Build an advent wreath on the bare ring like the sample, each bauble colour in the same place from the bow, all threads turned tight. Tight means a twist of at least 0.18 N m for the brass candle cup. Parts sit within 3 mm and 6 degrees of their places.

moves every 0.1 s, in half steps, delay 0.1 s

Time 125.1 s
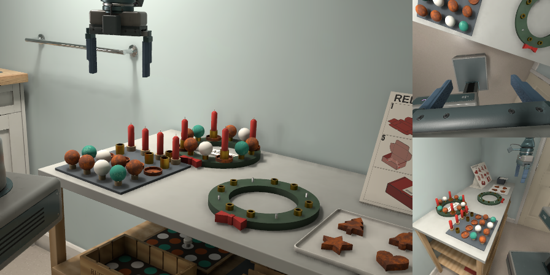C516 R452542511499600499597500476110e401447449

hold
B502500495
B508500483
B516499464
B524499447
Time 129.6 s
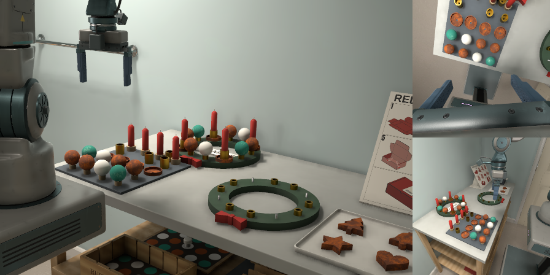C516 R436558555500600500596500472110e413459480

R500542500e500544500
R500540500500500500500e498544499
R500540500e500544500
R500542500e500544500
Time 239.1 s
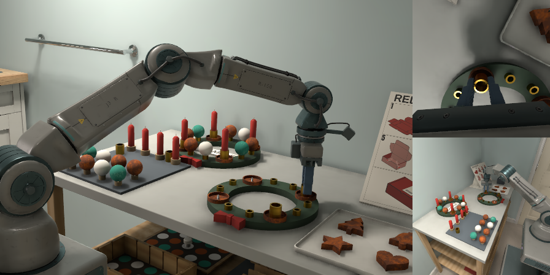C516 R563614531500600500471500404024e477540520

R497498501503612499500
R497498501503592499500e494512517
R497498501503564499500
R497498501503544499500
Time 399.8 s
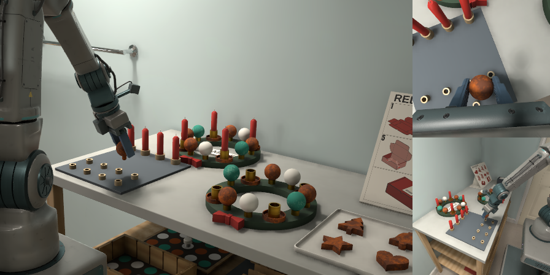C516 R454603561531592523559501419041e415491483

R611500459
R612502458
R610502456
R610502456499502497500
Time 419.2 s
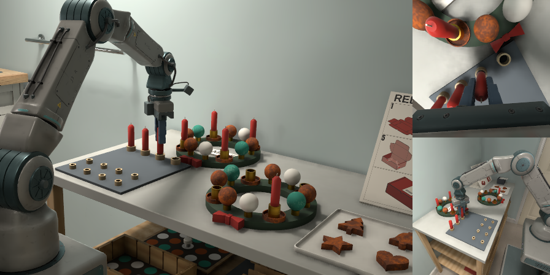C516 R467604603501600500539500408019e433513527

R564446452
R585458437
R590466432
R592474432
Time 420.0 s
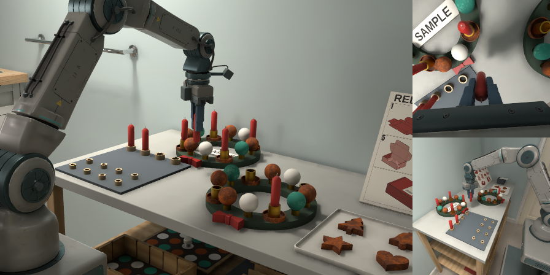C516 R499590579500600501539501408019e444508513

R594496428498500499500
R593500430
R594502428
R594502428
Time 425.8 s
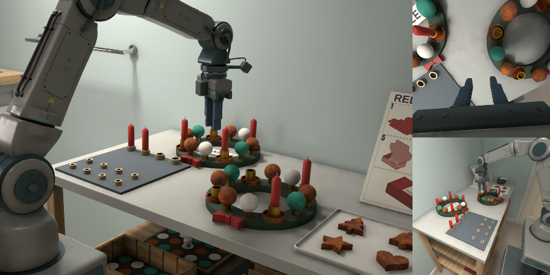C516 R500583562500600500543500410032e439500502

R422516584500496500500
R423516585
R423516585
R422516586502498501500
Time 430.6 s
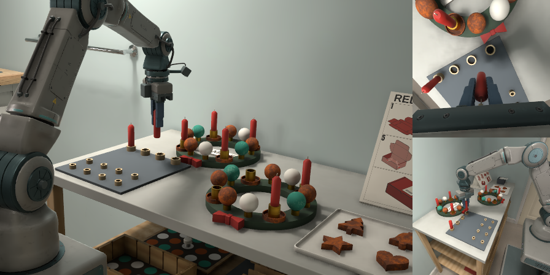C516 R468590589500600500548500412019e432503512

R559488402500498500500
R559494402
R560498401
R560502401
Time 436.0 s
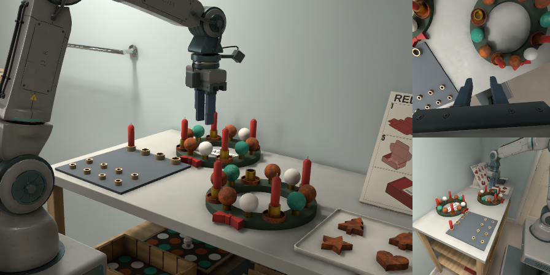C516 R496572541500600500553500415032e429493487

R434500598502496501500
R436500599502496501500
R436502599
R434500598500496500500
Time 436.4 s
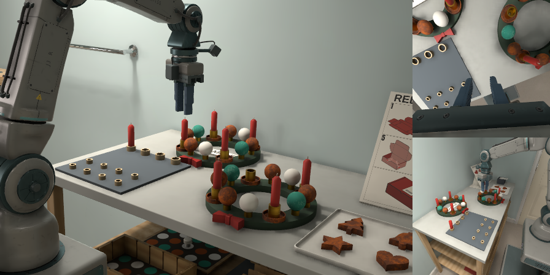C516 R482572561500600500556500417032e429495494

R434502598
R434506598502496501500
R436510599502496501500
R437516597500496500500
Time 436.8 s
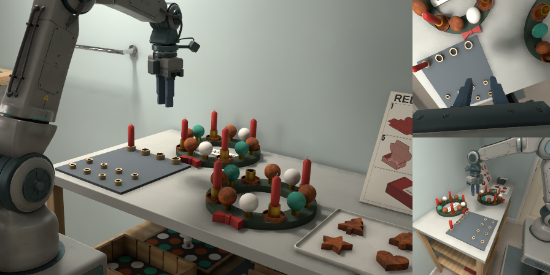C516 R469573582500600500558500418032e430499505

R438524596500496500500
R436534595502496501500
R438540591502496501500
R440546588502496501500
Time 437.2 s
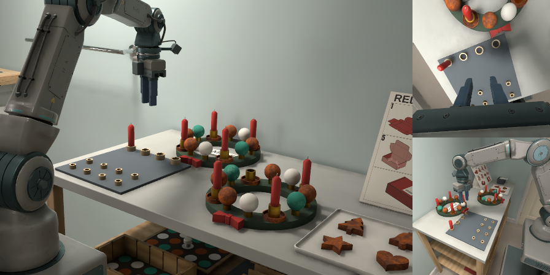C516 R456578601500600500560500420032e429507520

R444552585500496500500
R448554579501496498500
R459552564
R474546540502498501500
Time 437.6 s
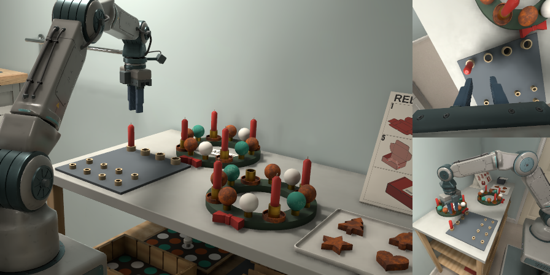C516 R444589618500600499562499421032e427518534

R489536519
R496520507
hold
hold
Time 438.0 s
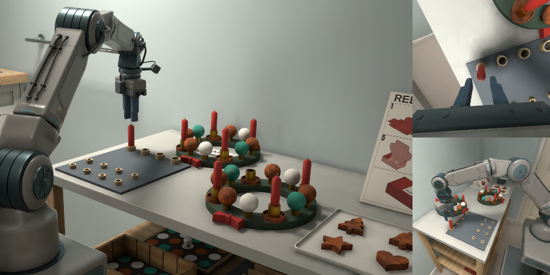C516 R442595622500600500562500422032e427520536

hold
R501510498
R503522499
R503534499
R502538501
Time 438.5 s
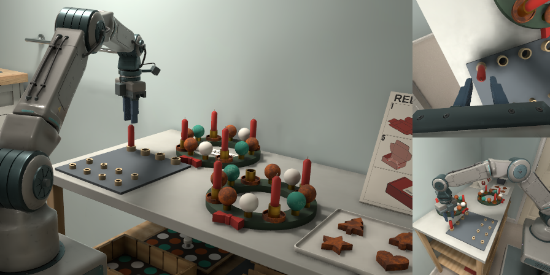C516 R442598622500600500562500422032e427521537

R500540500
R500540500
R500538500
R500536500
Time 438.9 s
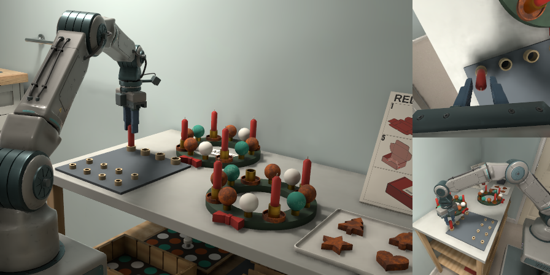C516 R442606622500600500562500422032e428523538

R500528500
R500516500
R500504500
hold
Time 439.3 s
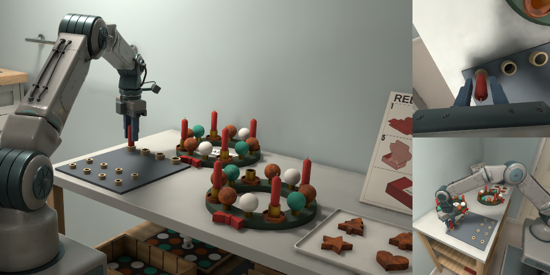C516 R442611622500600500562500422032e428524539

R500500500
R500500500500500500495
hold
R500498500500500500495
hold
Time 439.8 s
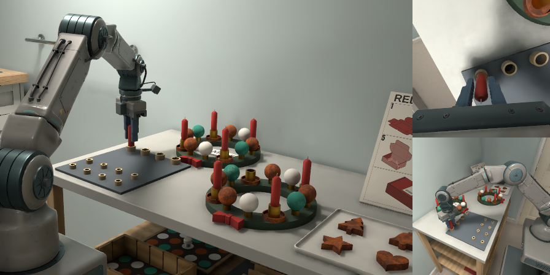C516 R442611622500600500562500422021e428524539

R500500500500500500495
hold
R500500500500500500495
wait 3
R500484500
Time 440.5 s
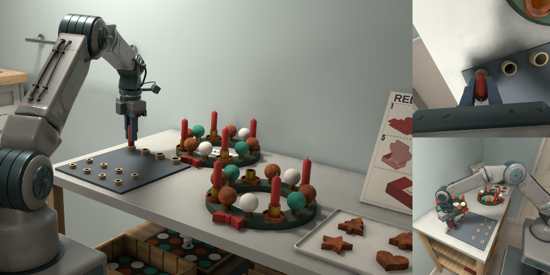C516 R442611622500600500562500422019e428524539

R500466500
R499448497
R504444493
R534452474
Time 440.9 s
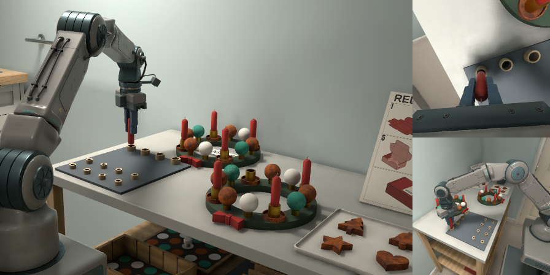C516 R442603621500600500562500422019e427521537

R568464450
R592478432500502500500
R595486427
R595494427
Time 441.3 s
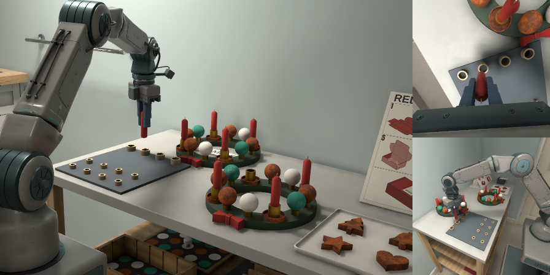C516 R458597610500600501562501421019e433514528

R597496428
R597498428498502499500
R595498427
R595498427500502500500
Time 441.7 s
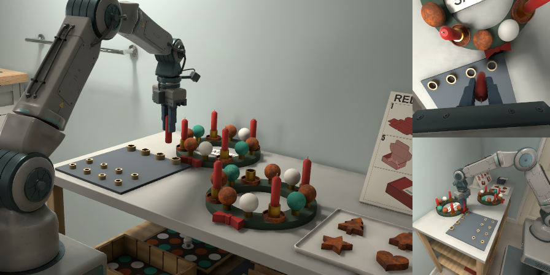C516 R478597595500600500561500421019e440510520

R596498429
R596500429
R594500428499502497500
R595500427
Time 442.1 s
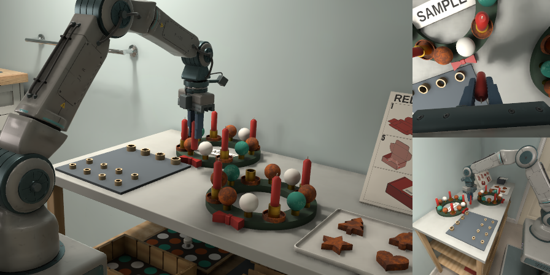C516 R498596580500600501560500420019e447509513

R595500427
R597500428
R594500428500502500500
R590500432
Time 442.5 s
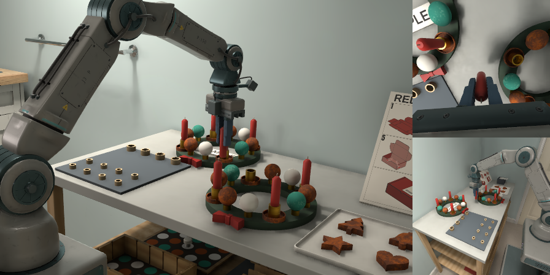C516 R517596565500600501560500420019e455511508

R581502439
R559512456
R534520474
R515516490498500499500
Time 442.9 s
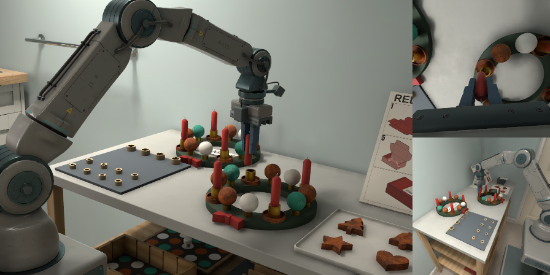C516 R530599556500600501559501420019e461514506

R505506496
hold
hold
hold
hold
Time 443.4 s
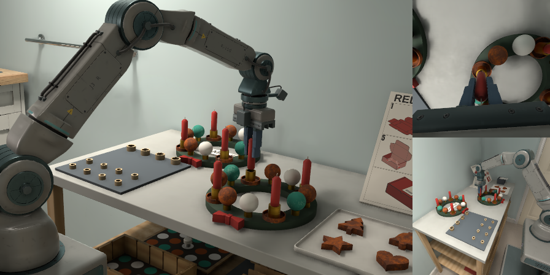C516 R531600555500600500559500420019e462514506

R500500500
R501504498
R501508498
R501512498
R500512500
R498510499
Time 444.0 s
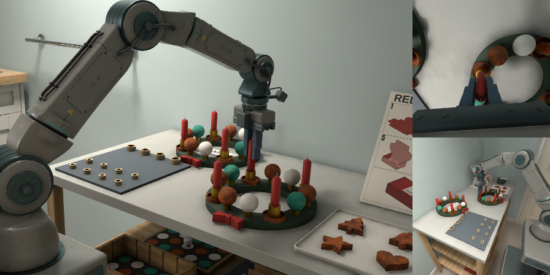C516 R531601555500600500559500419019e462515506

R500510500
R500510500
R500510500
R500510500
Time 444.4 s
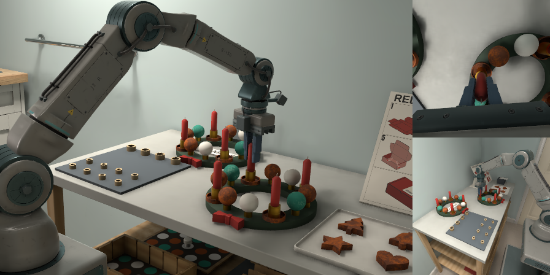C516 R531603555500600500559500419019e463515507

R500510500
R500510500
R500508500
hold
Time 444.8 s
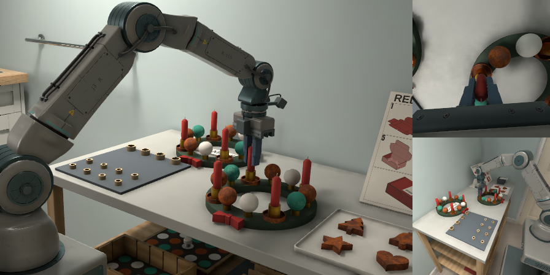C516 R531605555501600500559500419019e463515507

hold
R500500500
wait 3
R500500500500500500513
hold
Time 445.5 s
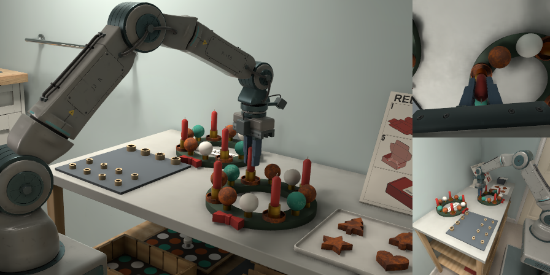C516 R531605555500600500559500419021e463515507

hold
hold
R500496500
R500484500
R500462500
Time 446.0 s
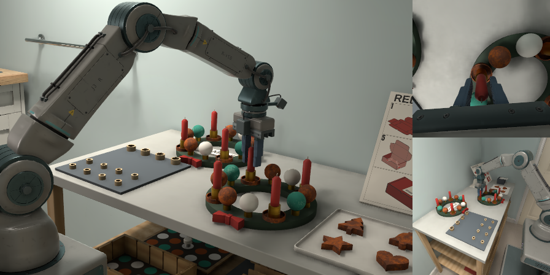C516 R531604555500600500559500419032e463515507

R499436497
R497414493
R496400488
R493398480
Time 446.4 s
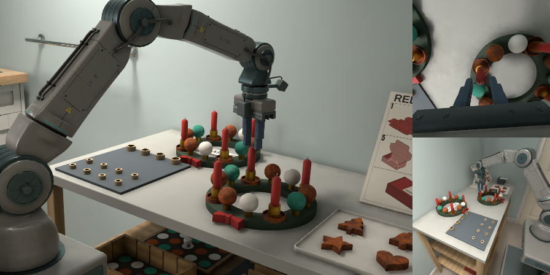C516 R530588554501600500559500420032e459511504

R490400466
R486410450
R479426429
R476448416
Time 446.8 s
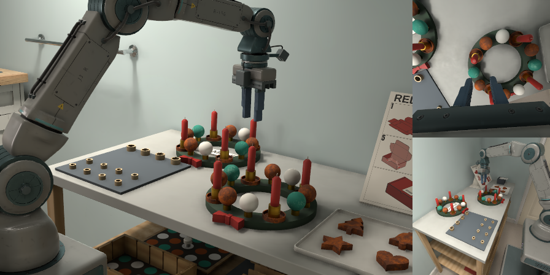C516 R528570544501600500559500420032e453504497

R471472405
R472490404499500502540
R473498409499500502540
R476504423499500502540
